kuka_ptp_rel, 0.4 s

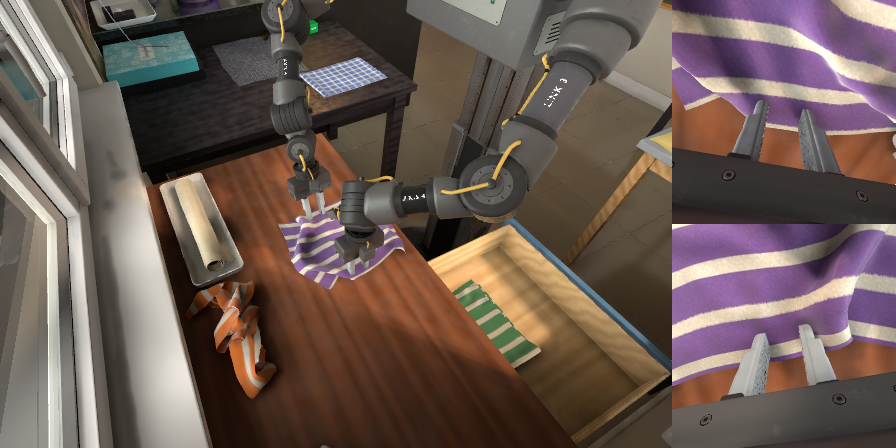R joints 63 9 -117 69 -39 -7 59, 476 -54 821, 0 24 -97, 100 0 0, 30. L joints 46 18 -76 68 -69 -37 37, 469 162 818, 0 0 -100, -100 0 0, 30. Torso joints 940. Camera 783 602 1606, -32 -57 -76, -86 51 -1

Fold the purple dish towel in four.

R: PTP_REL {A1 -0.34, A2 -0.17, A3 -0.01, A4 -0.68, A5 0.22, A6 0.13, A7 -0.15}
L: PTP_REL {A1 -0.12, A2 -0.22, A3 -0.15, A4 -0.64, A5 0.56, A6 0.09, A7 -0.55}
